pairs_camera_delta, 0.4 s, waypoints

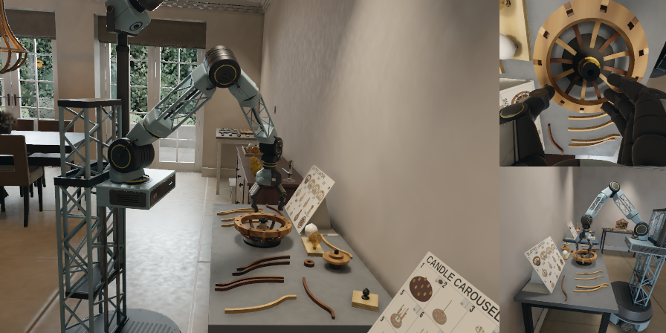R 77 178 1777, -6 98 20, -99 -3 -13, 90, tips 0 -64 176, 30 51 178, 0 50 178, -30 51 178. Base. Camera 674, 5 -98 -20

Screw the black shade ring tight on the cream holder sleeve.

position x=-9 y=+31 z=-16 rotation rx=+0.3 ry=-6.4 rz=-1.5 grip=-26 thumb thumb_x=+0 thumb_y=+16 thumb_z=+0 index index_x=+0 index_y=-12 index_z=+0 middle middle_x=+0 middle_y=-11 middle_z=+0 ring ring_x=+0 ring_y=-11 ring_z=+0 | base forward=+0 left=+0 turn_left=+0.0
